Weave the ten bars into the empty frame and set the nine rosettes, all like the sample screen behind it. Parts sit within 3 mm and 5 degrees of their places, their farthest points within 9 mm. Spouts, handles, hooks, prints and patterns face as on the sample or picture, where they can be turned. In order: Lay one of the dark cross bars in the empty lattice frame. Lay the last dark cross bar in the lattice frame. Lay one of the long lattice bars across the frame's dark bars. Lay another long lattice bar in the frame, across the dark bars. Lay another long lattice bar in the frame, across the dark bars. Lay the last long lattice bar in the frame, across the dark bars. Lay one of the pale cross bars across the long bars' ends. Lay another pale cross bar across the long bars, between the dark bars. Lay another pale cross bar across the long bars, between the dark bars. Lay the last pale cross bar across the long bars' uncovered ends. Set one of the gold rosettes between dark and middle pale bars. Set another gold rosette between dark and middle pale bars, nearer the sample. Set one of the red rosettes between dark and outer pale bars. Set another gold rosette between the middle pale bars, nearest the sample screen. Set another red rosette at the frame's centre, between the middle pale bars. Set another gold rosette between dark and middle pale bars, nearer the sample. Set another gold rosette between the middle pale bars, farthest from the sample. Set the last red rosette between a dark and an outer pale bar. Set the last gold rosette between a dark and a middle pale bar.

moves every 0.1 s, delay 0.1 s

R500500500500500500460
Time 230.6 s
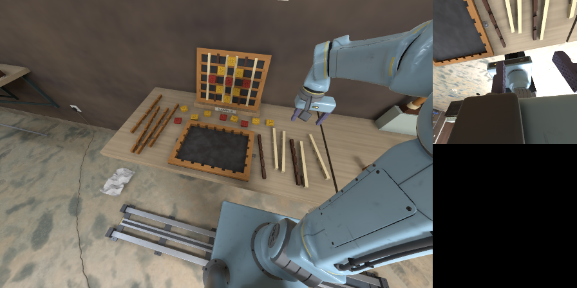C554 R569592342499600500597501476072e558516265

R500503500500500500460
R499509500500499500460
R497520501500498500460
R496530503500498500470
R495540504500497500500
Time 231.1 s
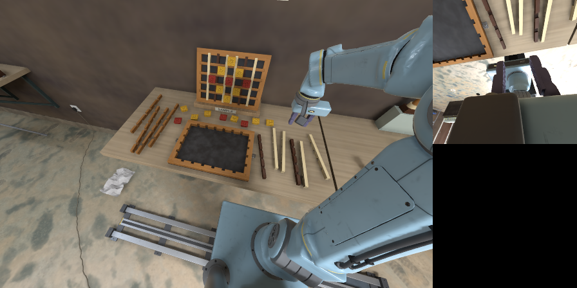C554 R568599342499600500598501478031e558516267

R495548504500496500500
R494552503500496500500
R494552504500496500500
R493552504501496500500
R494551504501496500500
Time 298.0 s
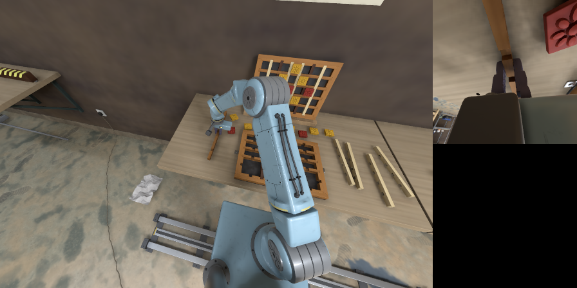C554 R500662385500600500596500472013e532560330

hold
R500499500
R500494500
R500487500
R502477498500501500500
R505470496500503500500
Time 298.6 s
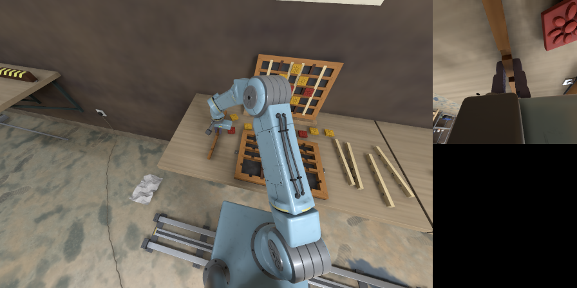C554 R500659385500600500596500472013e533556328

R511474490500507500500
R518483484500511500500
R525491478499515501500
R529494475499517501500
R532495474500518500500
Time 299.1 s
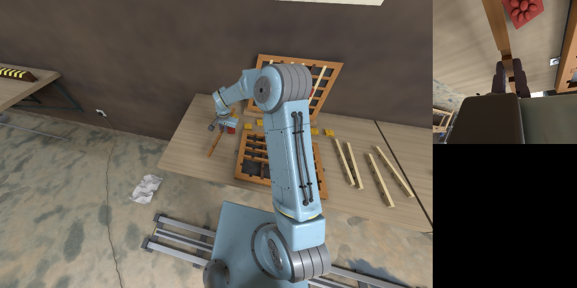C554 R509648377499600499588501453013e538544319

R531496473500518500500
R531497473499519501500
R531497474499519501500
R530497474499518500500
R530498473499518500500
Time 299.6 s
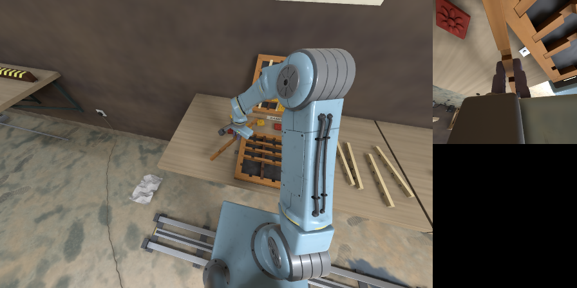C554 R526646362498600500566501425013e545534308

R531499473500519500500
R531500474500519500500
R530500474499518501500
R531501474499518501500
R531502474500518500500
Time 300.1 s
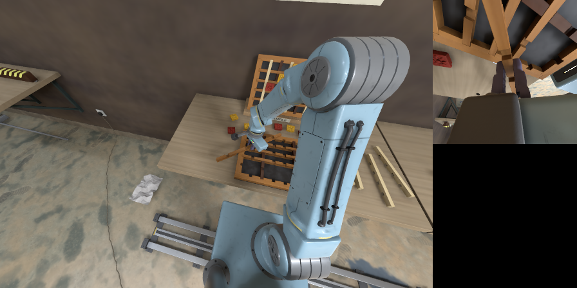C554 R543646348497600500536501407013e551528299

R530502474500518500500
R531503473499519501500
R531504474499519501500
R531504474500518500500
R529503474500517500500
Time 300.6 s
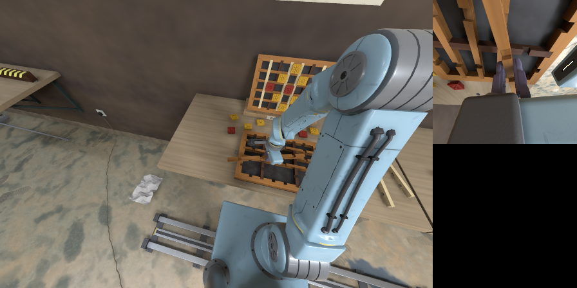C554 R561648333496600501501501400013e558525293

R526503477499516500500
R521504482499513500500
R514506488500509500500
R509508492500505500500
R505508497500502500500
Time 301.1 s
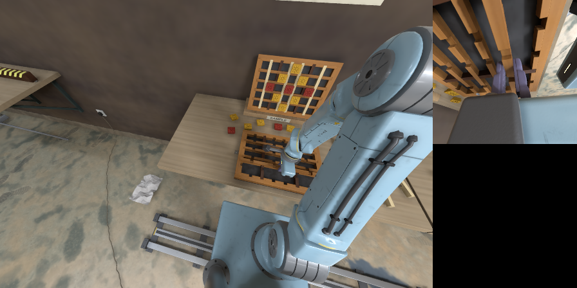C554 R572650324496600501477500403013e563525291

R501505499
R500502500
hold
hold
hold
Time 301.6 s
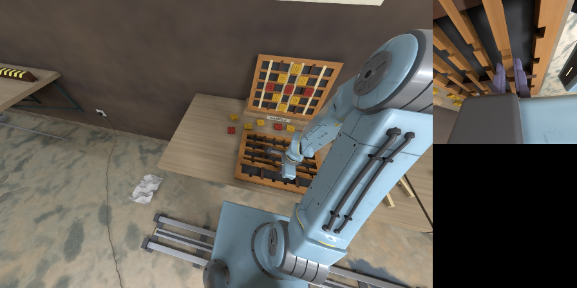C554 R573653323496600501476500403013e564526293

hold
R500503500499500501500
R500505500
R500506500
R500505499
R501503500
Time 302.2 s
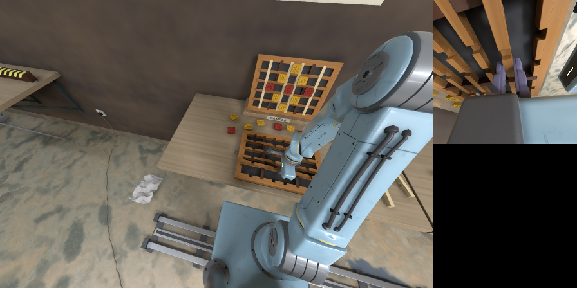C554 R573655323495600500476499403013e565527296

R502502500
R502504500500500500500
R501508500500499499500
R500510500499499499500
R500510500500500499500
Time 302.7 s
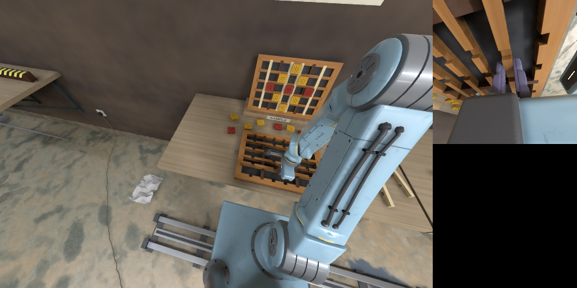C554 R574657323497600500476499403013e566529298

R499510500500500499500
R499510500
R500510500
R500509500
R500508500
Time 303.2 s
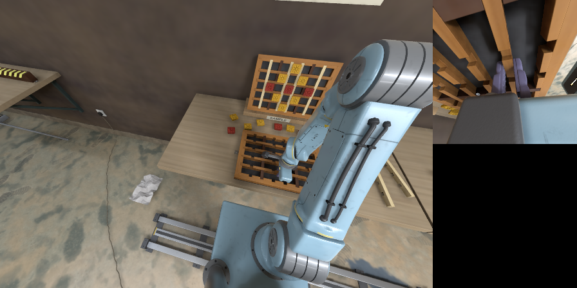C554 R573661323498600500476499403013e566531302

hold
R500504500
R500501500
R500500500
hold
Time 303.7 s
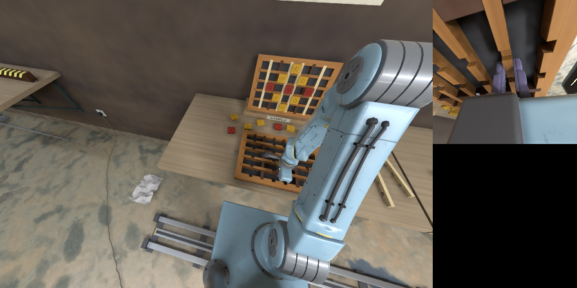C554 R573661323498600499476499403013e566531302

hold
R500500501500500500510
R500500501500500500508
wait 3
R500500502
R501496502
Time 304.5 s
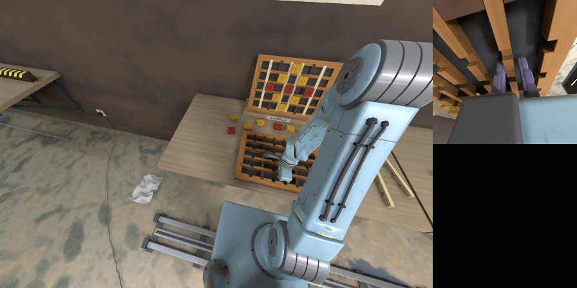C554 R573661323498600499476499403021e566531302

R501491501
R501485500e495490486
R502478501500499499500e493486479
R506478502500496499500e496488479
R512485503500492500500e503494486
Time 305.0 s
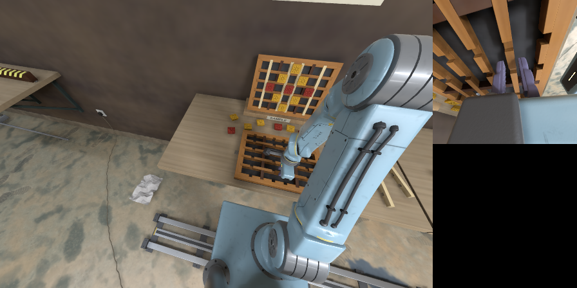C554 R574653324499600500478499403021e563526294

R519493505500488500500
R524496506500485500500
R527497506500483500500
R528498506500482500500
R528498506500482500500
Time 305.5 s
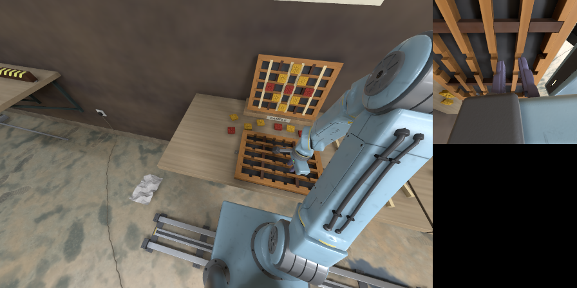C554 R586650327499600499504499400021e571527292

R528497507500482500500
R528497507500482500500
R528498507500482499500
R528498507500482499500
R528499507500482500500
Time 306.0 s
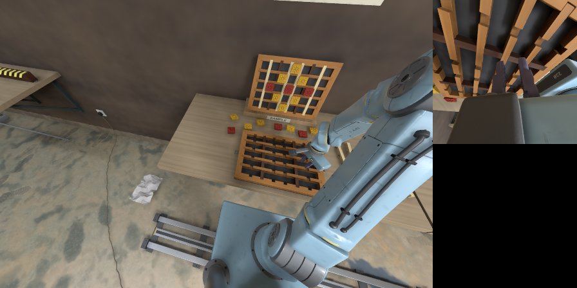C554 R602648330499600499538499408021e581529291

R528500506500482500500
R528500506500482500500
R528500507500483500500
R529502507500482500500
R528503507500482499500
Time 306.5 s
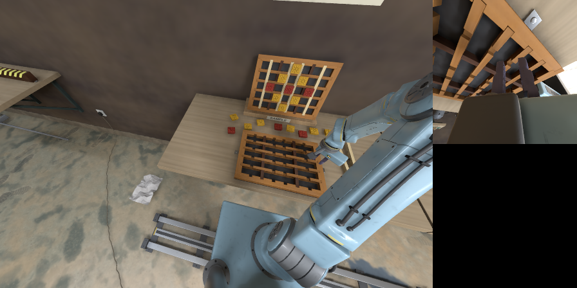C554 R618648334499600499567500426021e592534291

R527503506501483499500
R528503507501482500500
R528503507500482500500
R528503507500482500500
R528503506500482500500
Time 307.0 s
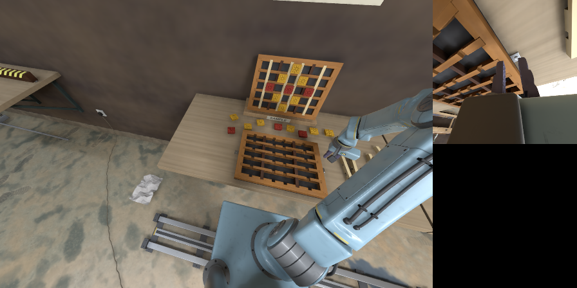C554 R631650338500600499587500450021e601539291

R526503505500484500500
R522503505500486500500
R517502504500489499500
R512501503500492499500
R507500502500496500500
